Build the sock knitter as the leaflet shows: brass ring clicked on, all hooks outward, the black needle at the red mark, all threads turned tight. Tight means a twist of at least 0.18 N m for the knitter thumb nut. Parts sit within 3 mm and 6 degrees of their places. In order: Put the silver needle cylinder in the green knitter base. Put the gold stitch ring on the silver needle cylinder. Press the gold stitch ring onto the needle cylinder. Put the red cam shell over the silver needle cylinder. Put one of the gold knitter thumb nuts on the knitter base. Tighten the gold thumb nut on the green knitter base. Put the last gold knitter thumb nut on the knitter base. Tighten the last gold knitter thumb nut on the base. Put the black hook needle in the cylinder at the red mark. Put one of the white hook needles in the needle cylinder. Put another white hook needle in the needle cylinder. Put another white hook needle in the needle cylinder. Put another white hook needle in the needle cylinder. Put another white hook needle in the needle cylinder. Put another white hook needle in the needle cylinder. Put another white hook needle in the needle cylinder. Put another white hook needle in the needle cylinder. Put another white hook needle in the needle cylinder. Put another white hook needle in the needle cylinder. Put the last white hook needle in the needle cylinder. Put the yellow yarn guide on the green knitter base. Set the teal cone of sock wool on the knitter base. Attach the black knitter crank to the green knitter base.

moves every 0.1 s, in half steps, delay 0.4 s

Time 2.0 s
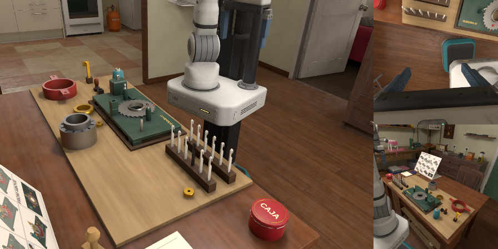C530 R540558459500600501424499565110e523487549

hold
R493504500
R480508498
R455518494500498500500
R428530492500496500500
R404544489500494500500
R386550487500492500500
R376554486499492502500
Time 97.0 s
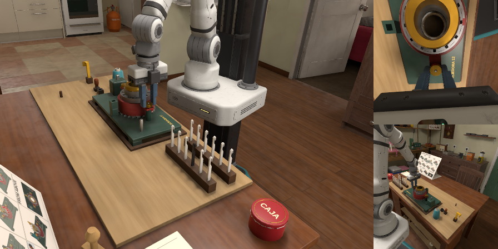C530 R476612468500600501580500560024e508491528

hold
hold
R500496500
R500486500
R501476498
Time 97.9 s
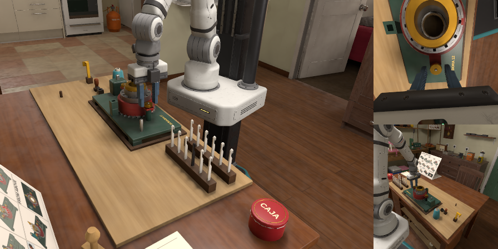C530 R476611468500600501581500559037e508491529

R561490403501424498500
R566494390499414497500
R568496387499410497495
R571496386498410499490
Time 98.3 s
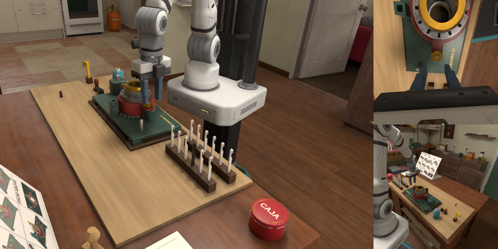C530 R482606458500600501563500578037e510491527

R571496386498410499500
R569498390498412499495
R561502403498422499500
R550506421498436499500
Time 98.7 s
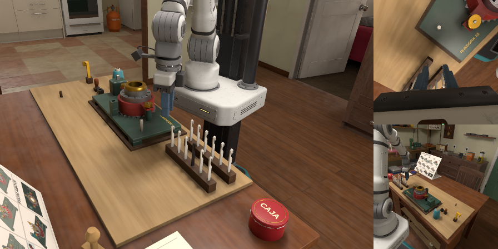C530 R496604436500600501506499600024e513496512

R533510445498456499500
R520514467500476500500
R508510486500490500500
hold
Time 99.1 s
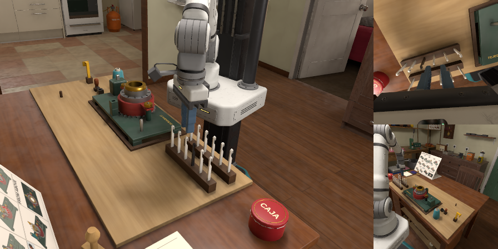C530 R509605416500600501453499588019e516504498

hold
hold
hold
hold
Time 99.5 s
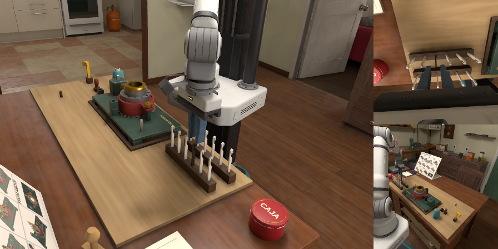C530 R511607412500600501443499582019e517507494

R499508502
R501516503
R501530503
R502536501
R500534500
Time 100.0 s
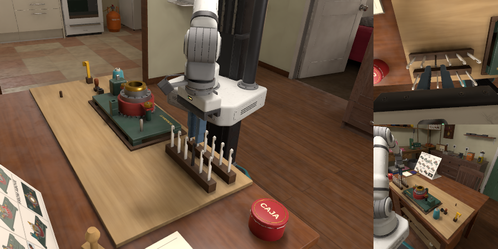C530 R511607412500600501443499582019e517507494

R500524500498500499480
hold
R499504502500500500500
hold
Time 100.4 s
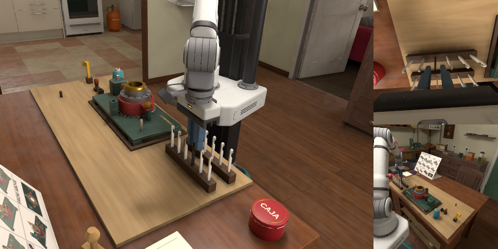C530 R511614412500600501443499582019e517509492

R500498500
R500488500
R500470500
R499442502
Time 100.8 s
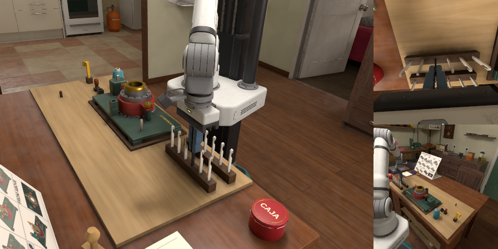C530 R511615412500600501443500582003e517509491

R498416503
R492392516
R486382531
R474390559
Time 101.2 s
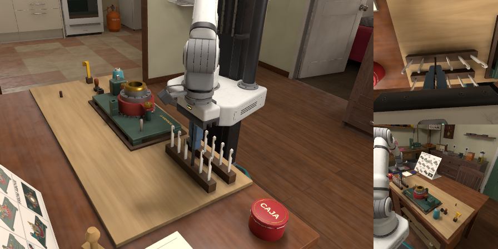C530 R511609412500600501443500582003e517507494

R465408582
R455434601
R449456612
R446480617
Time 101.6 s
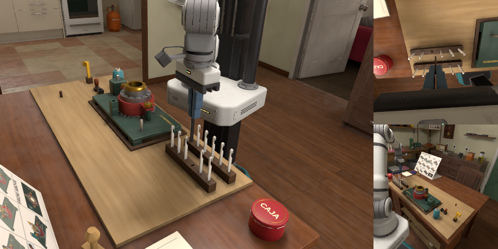C530 R508587419500600500443500582003e517499506

R444494620
R444506620
R443512622
R444516620
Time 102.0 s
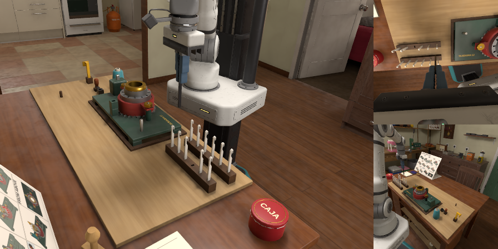C530 R499577437501600500443500582003e516492521

R444516620
R445516618
R447516615
R455516597
